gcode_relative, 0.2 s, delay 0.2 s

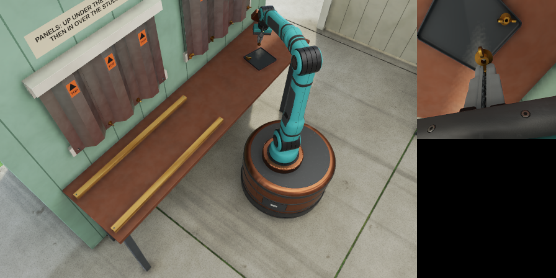R -45 -592 902, 0 -19 -98, 91 -40 8, 3. Base. Camera 905 884 2289, -21 -54 -82, -92 40 -3

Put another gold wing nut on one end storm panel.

G91 G1 X57.7 Y9.6 Z5.4 A-7.5 B0.7 C8.9 S0.1
